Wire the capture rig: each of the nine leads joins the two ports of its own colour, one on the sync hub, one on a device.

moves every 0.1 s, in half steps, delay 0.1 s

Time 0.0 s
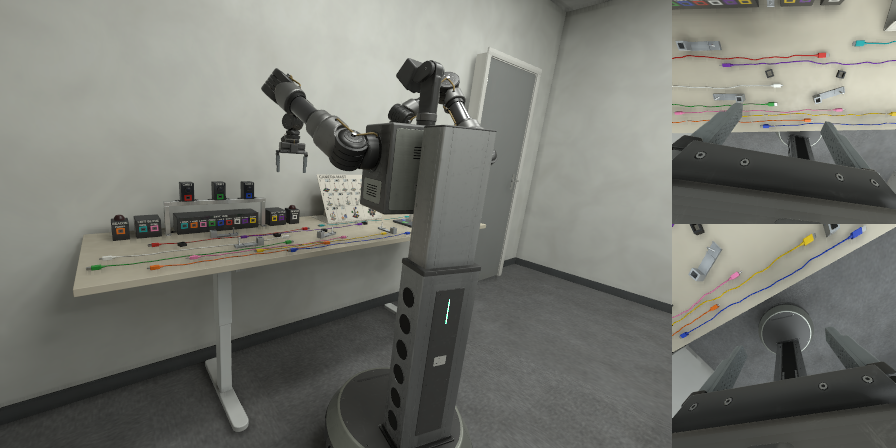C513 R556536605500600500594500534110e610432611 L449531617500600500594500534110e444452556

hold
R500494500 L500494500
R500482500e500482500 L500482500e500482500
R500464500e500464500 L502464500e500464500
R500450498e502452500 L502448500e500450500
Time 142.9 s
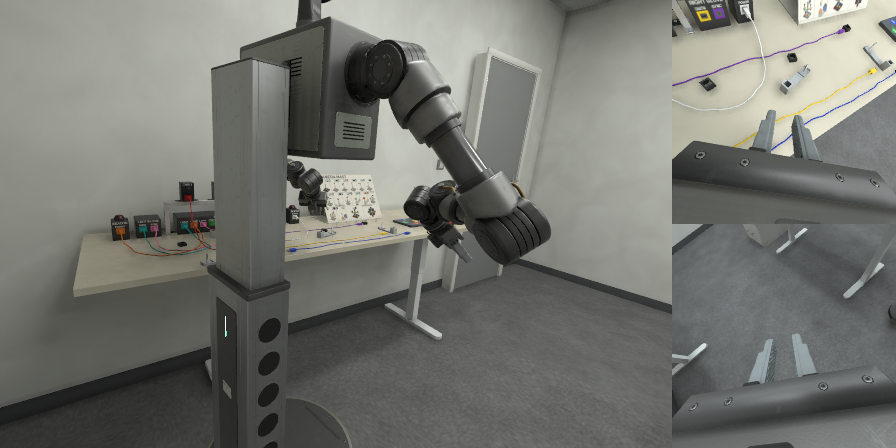C513 R595571467571570506505503400024e578532393 L480570588509570571599498490024e421509600

B528500499
B537500499
B546500498
B554500498
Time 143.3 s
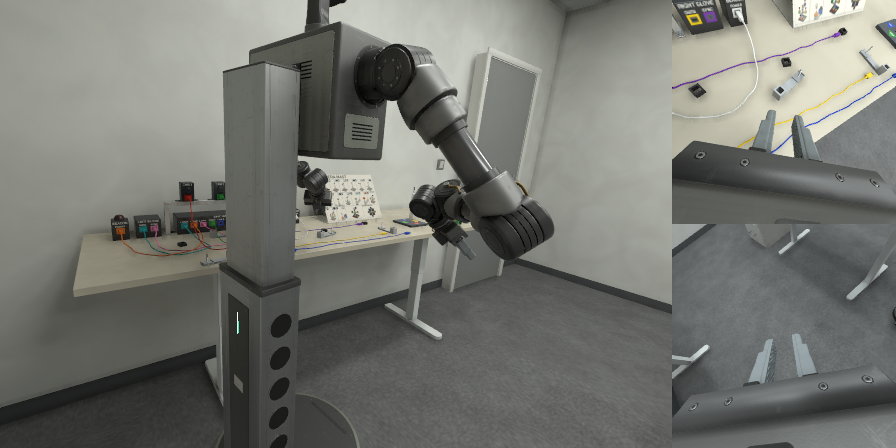C513 R604571476571570506506503400024e589532403 L488571596509570571599498490024e431509610

L500500500 B561500498
B565500498
B569500498
B571500499
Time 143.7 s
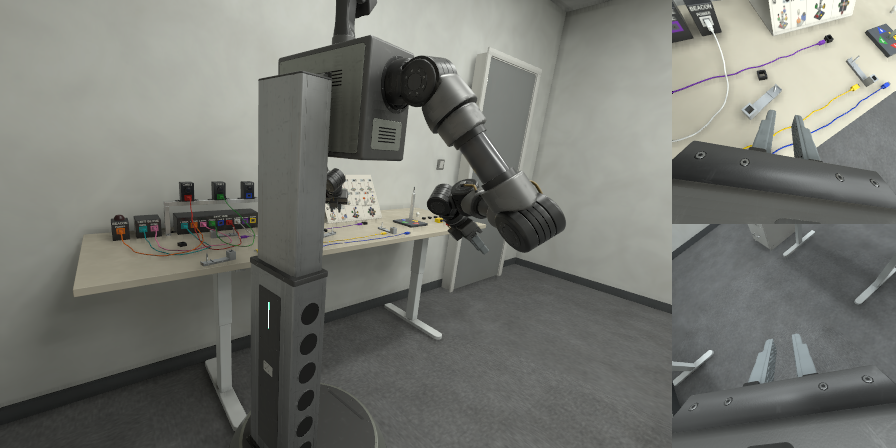C513 R622571493571570505505502400024e608532421 L507570614509570570599498489024e451509628

B572500499
B571500499
B568500499
B564500499
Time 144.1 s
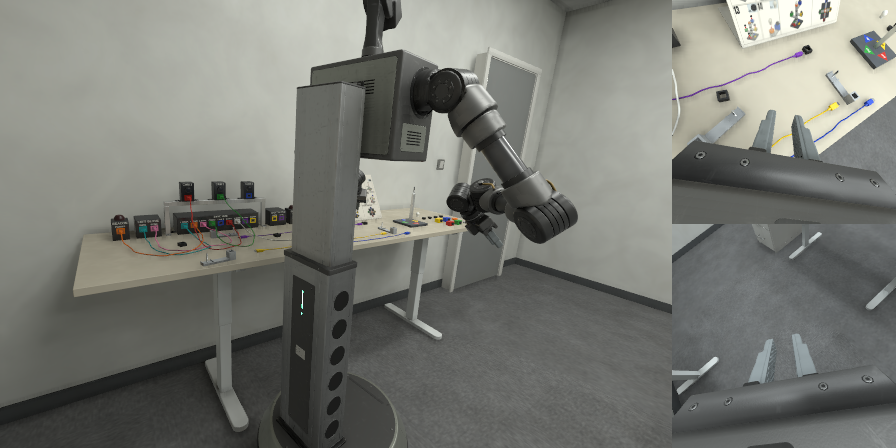C513 R644571513571570505505502400024e629532441 L530571635509570570599498489024e472509649

B559500499
B553500500
B544500500
B536500500
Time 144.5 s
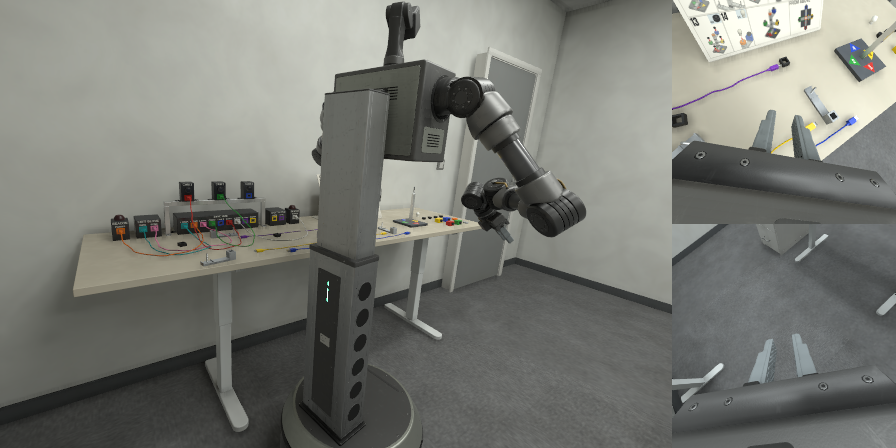C513 R661571529571570505505502400024e645532456 L547571651509571570599498489024e489509664

B526500499
B515500500
hold
B500500505
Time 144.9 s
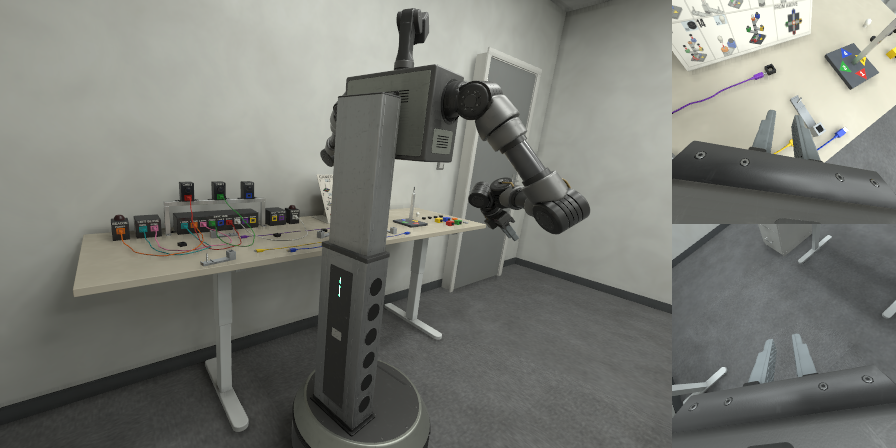C513 R669572536571570505504502400024e650532461 L555571658509571570599498489024e495509669

B500500512
B500500520
L501502504 B500500527
R501500504500498500500 B500500533
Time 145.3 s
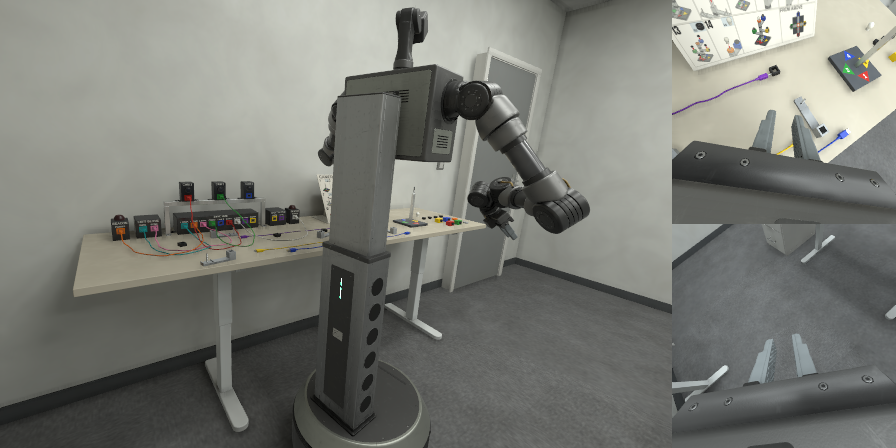C513 R668571540571570507508503400024e653532466 L549570657507570571600498492024e488509667

B500500539
R498498500 B500500545
B500500551
L498500500 B500500557
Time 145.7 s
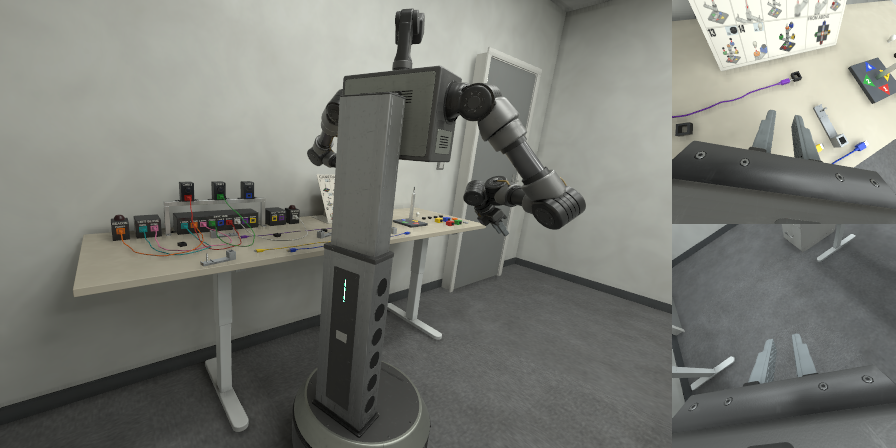C513 R665571555570570516520503402024e661532481 L534570658498570571600498504024e471509659

B500500563
B500500568
R498500500 B500500571
B500500575
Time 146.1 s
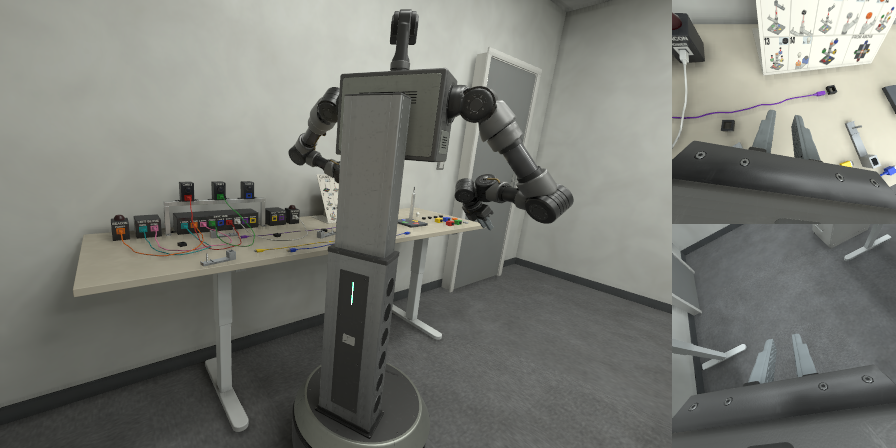C513 R659571578565570529538503408024e668532505 L510571655485570569597498522024e447509644

L500500498 B500500579
B500500582
B500500585
B500500586
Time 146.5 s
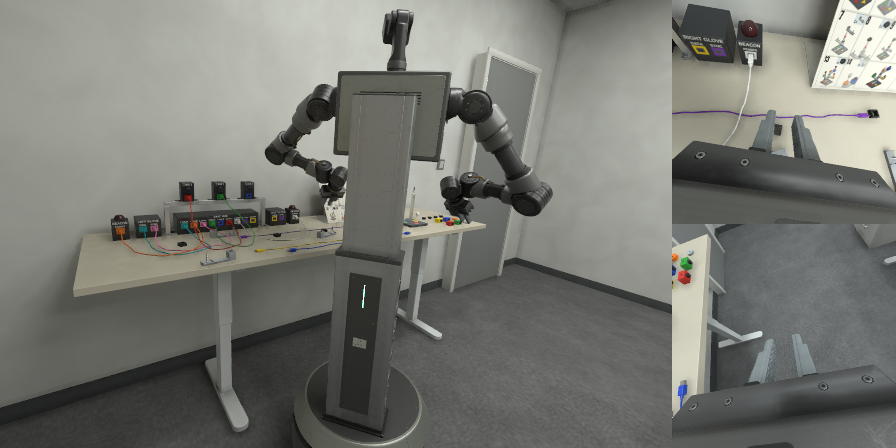C513 R644571604557570543558503419024e669532536 L483571645470570564590498544024e423509619

B500500588
B500500588
L500498498500498500500 B499500589
B499500589
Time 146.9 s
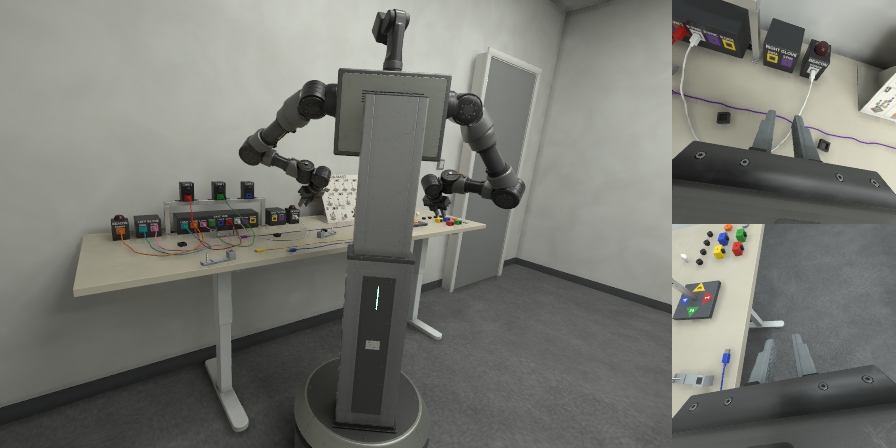C513 R622571628544570556577503436024e664532568 L455571627455570555576498565024e404509587

L500500498 B500500589
B500500586
B500500584
R500500500 B500500581
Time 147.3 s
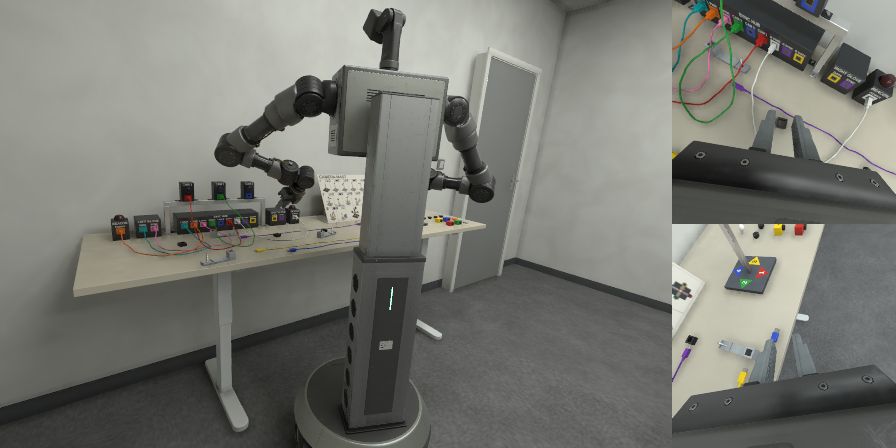C513 R594571645529570565590503457024e650532598 L433571602442571541556498583024e394509551

B500500578
B500500575
B500500570
L500500502 B500500565
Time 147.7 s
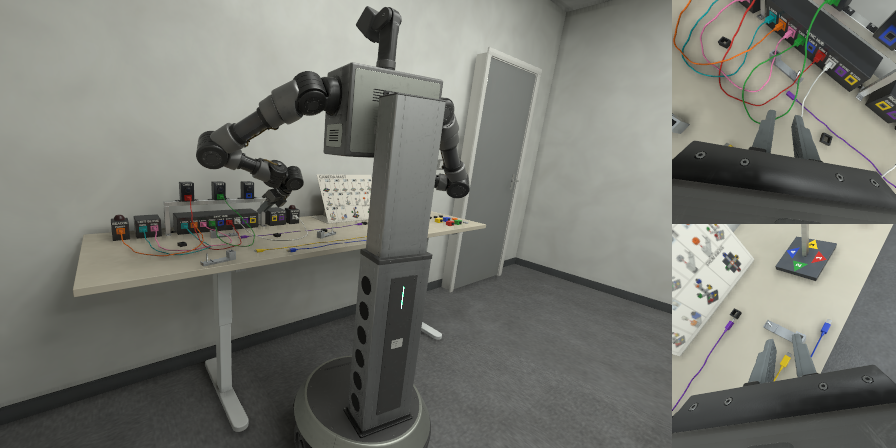C513 R567571655513570570598503479024e632532620 L420571576434570527536498593024e393509519

B500500560
B500500555
R502500500 B500500549
B500500544
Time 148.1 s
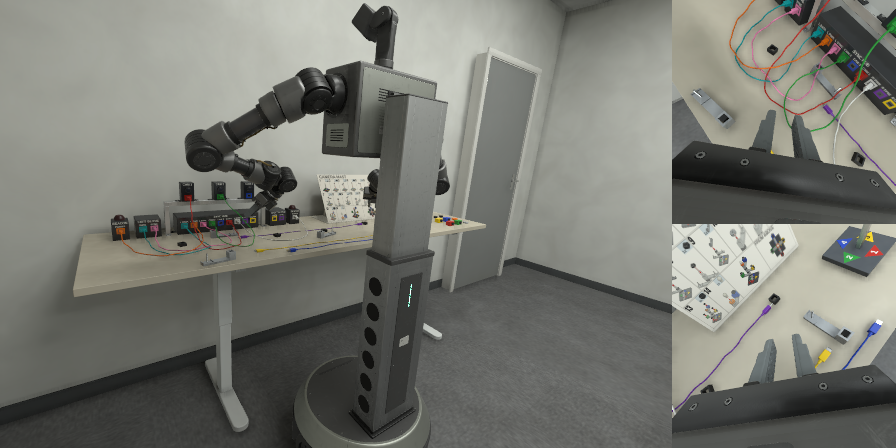C513 R545571657501570571600503496024e616532634 L413571555431570515520498598024e397509495

B500500537
L500498502500502500500 B500500531
B500500524
R502500502 B500500517
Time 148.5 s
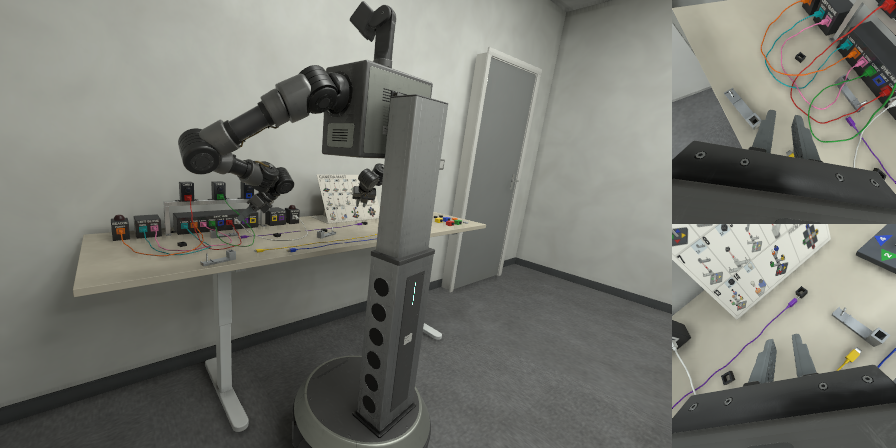C513 R532571657494570571600503506024e606532641 L411571542430571509510498599024e400509481

L500500502 B500500509
hold
R502500500
hold
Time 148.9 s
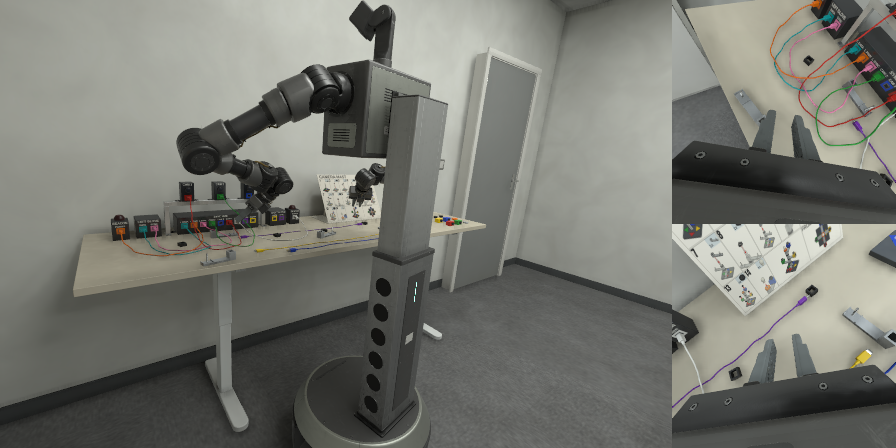C513 R529571657492570571600503508024e604532642 L411571539429570507508498600024e401509479

hold
hold
R503510516498508500500 L497506523500496498500
R509520533498520498500 L493512553500490498500
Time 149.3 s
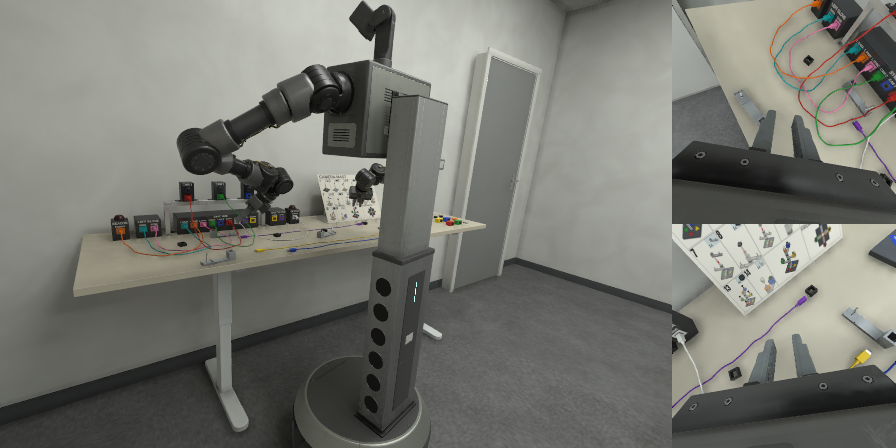C513 R530572658493570571600503507024e604532642 L411571541430571507507498600024e402510480

R513532550496530499500 L489516582501484496500
R515538560496536499500 L489520599501480496500
R518542566496538499500 L487522607503480493500
R518540564494538501500 L489522607501480496500
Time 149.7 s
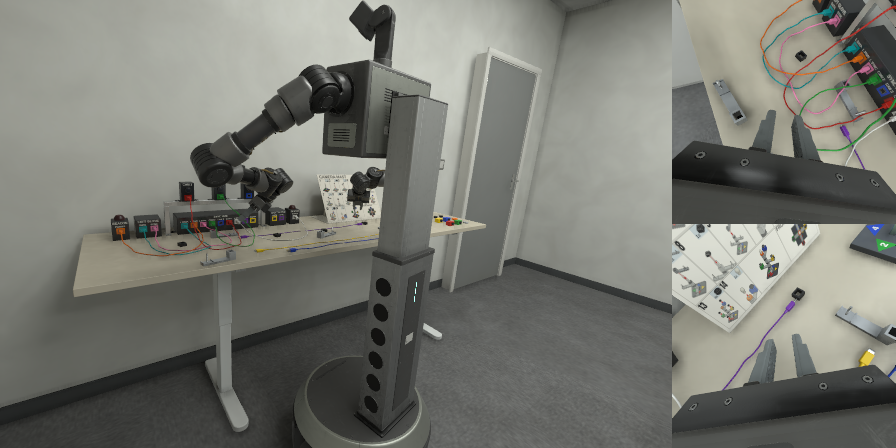C513 R533579669511572568599501483024e602534640 L408575559432573498495497600024e409522494

R518538564494538501500 L486522605501478496500
R516538562494538501500 L486524605501478496500
R516538564496538501500 L484530606501476494500
R514538564496538501500 L481536602499476496500
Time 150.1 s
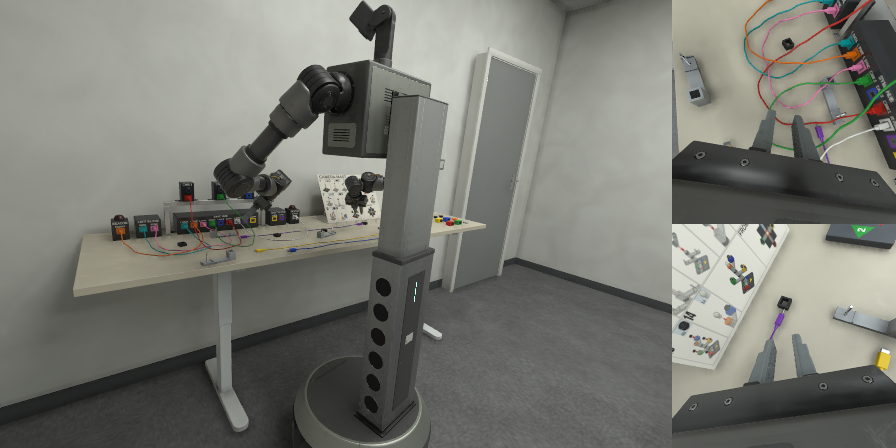C513 R536587682527575560591501458024e596537638 L405580580436576487479498598024e420531514

R514536564496540501500 L476546597499476496500
R513532561497538503500 L473550590500476498500
R511526549497530503500 L476548569500480498500
R510518537497522503500 L484536547502488498500
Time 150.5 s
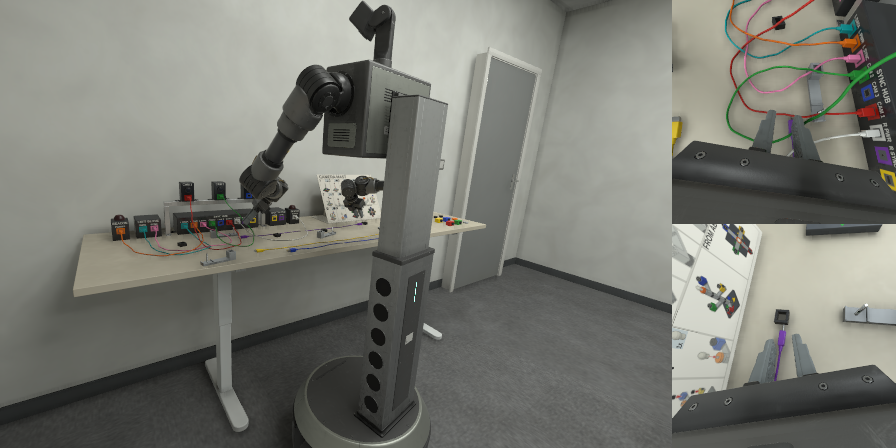C513 R539594694541577549577500436024e587539640 L401590598441577476462500593024e434533536

R506508519 L489520525502494500500
R501502506500504500500 L494506510
hold
hold
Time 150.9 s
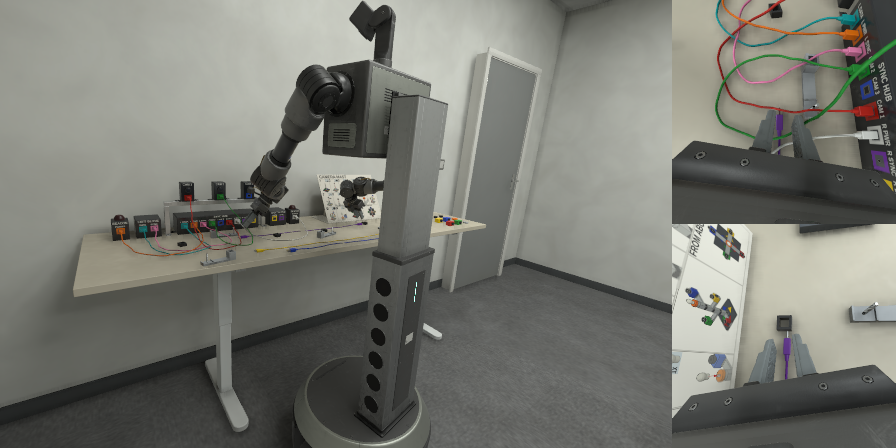C513 R539595697543578546573500432024e584539640 L399593601442577474460500591024e438532541

hold
hold
R500516500 L502522500
R500532500500502500500 L502542500500502498500
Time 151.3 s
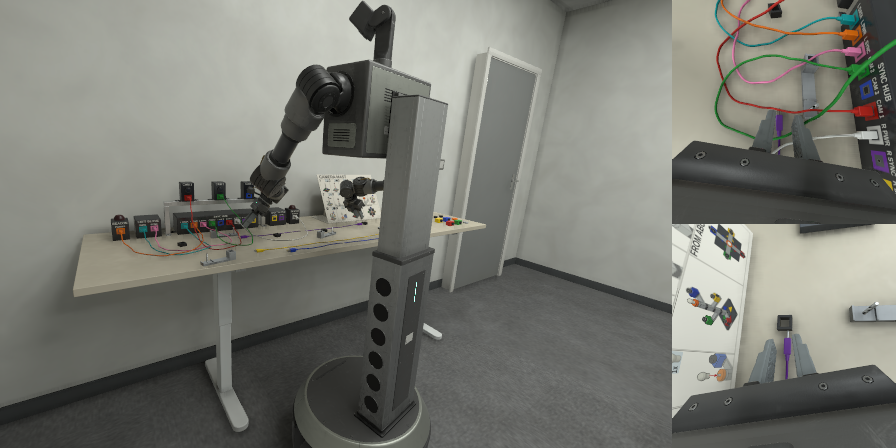C513 R539596697543578546573500432024e584538640 L399594601442577475460500592024e438532541

R500542500 L502554500500504498500
R500540500500502500500 L500550500
R500528500 L502538500
R500514500 L500520500
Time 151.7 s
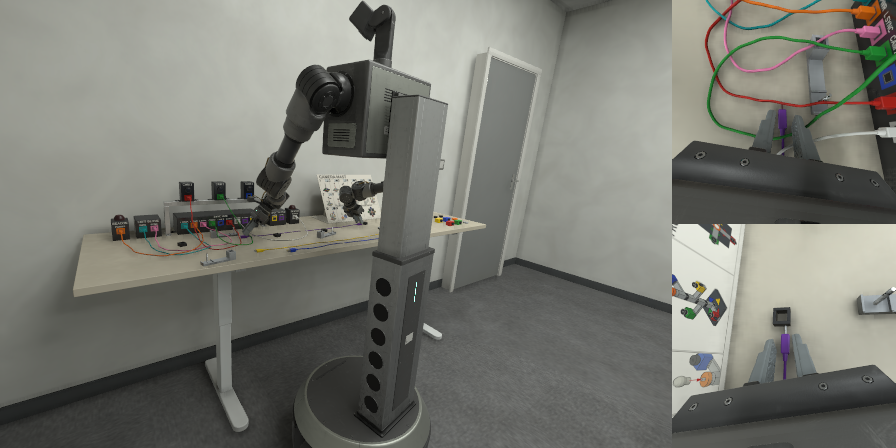C513 R539604697544578545572500430024e582538641 L399604601442578475461500592024e444533544

R500506500
hold
hold
R500500498500500500476 L500500498500502500476
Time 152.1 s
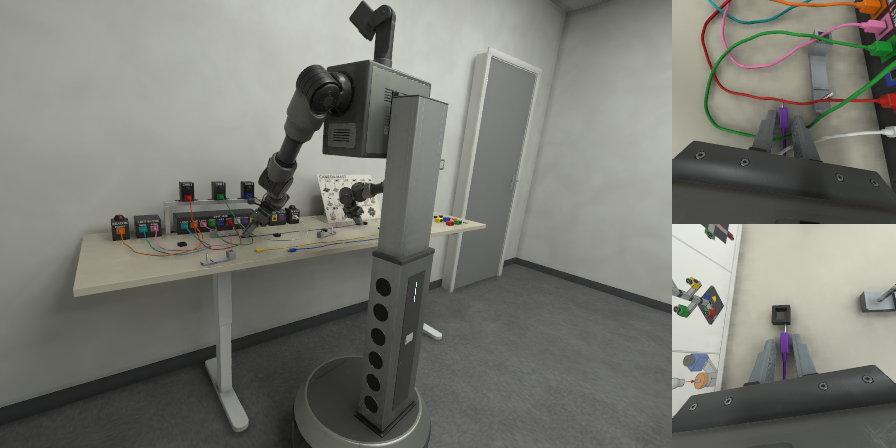C513 R539605697544578545572500431024e582538641 L399604601442578476461500592024e444533544

hold
L500500500500500500500
L500502500
R500494500 L500496500
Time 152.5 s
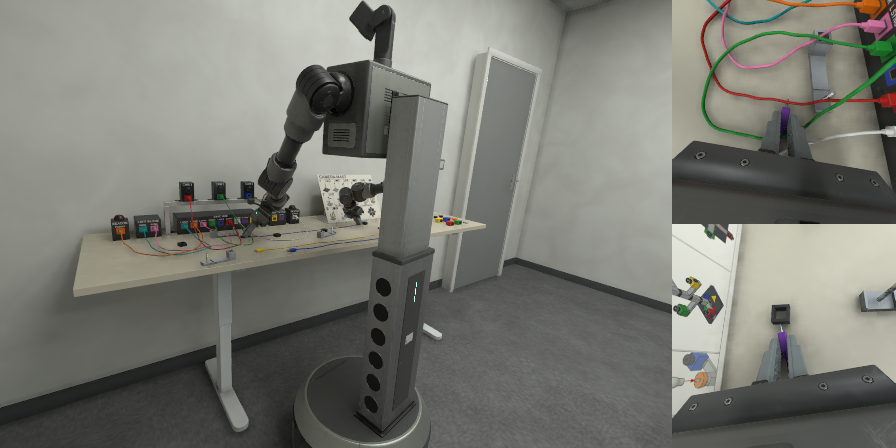C513 R539605697544578545572500431011e582538641 L399604601442578476462500592011e444533544

R498472498500498500500 L502472502500502500500
R493442497500496502500 L505442503500504500500
R495410497500494502500 L503410503500506500500
R499390494500492500500 L504392499502510500500
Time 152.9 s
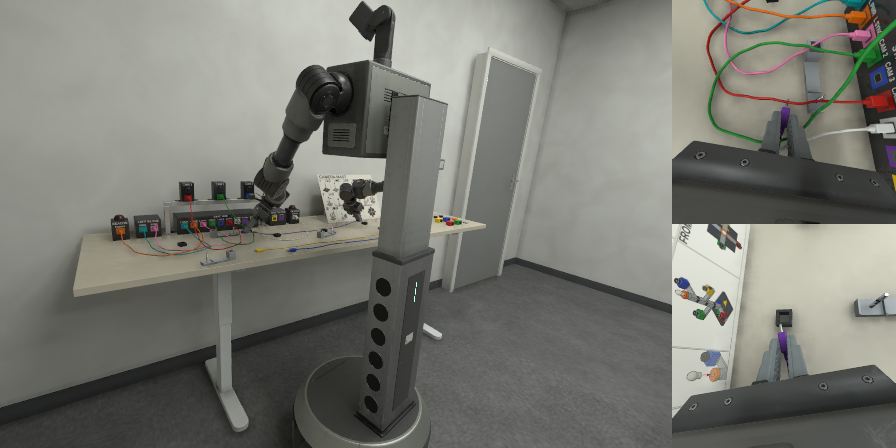C513 R538595697542578546574501432011e585539640 L400594602441578478464500593011e438533539

R512394479502488500500e530514471 L515394482504514499500
R527414455502484502500e544518458 L530414461505518497500
R543448427502482502500 L551448436507520496500
R556478408500484502500 L566480416510522498500
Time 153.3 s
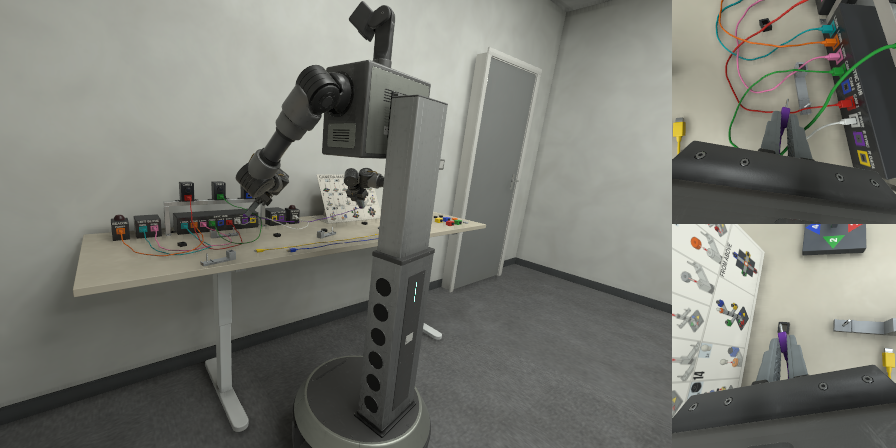C513 R543577689535578551580502441011e594542632 L406577595441580489476496597011e426531526

R562498398500484500500 L574498408510522498500
R557500397500482500500 L573502410510524498500
R522502405498476500500 L561502431506526499500
R482502418498470502500 L542502458500528502500
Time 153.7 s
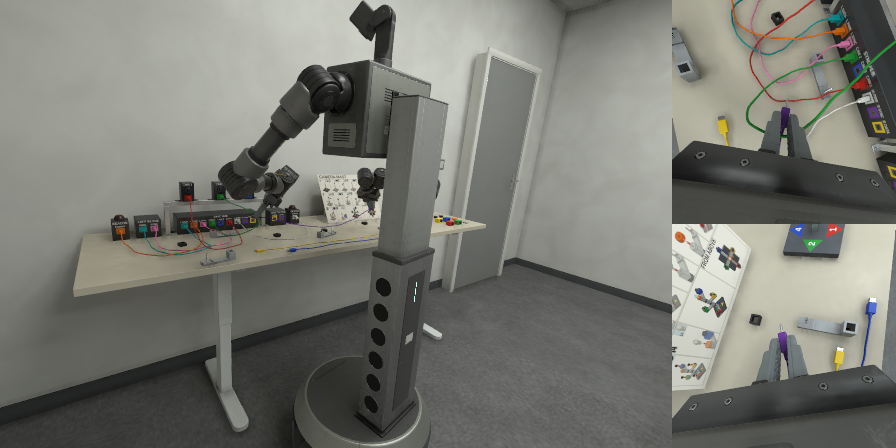C513 R553576669527579556588503452011e612540622 L420576578440580505493489599011e418530508

R431504439500466500500 L518502496495530503500
R397502459500464500500 L495502526491530506500
R377502472500464498500 L486502540489530505500
R373502472500464498500 L483500543491530504500
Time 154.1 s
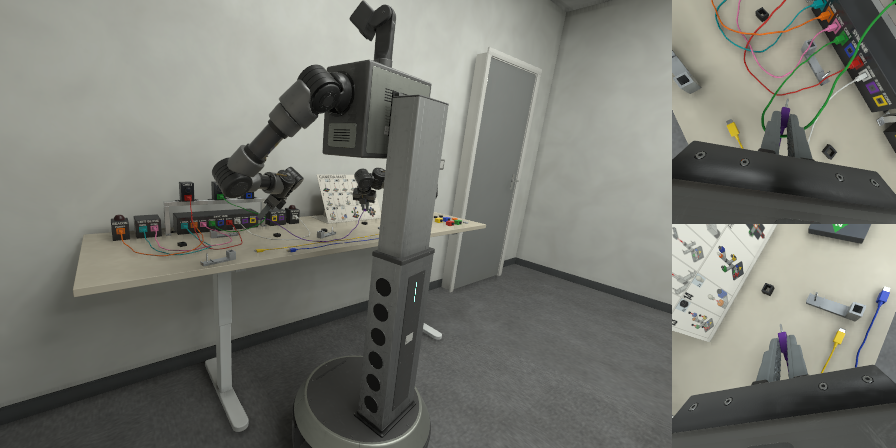C513 R535577659513578561597503475011e603543625 L421577581439579513514495599011e416529507

R377500470502464498500e404522509 L486498540493530504500
R378498465502464498500 L486496540495534505500
R380496465500464498500 L488498539497536503500
R378496467500462498500 L489500541498536500500
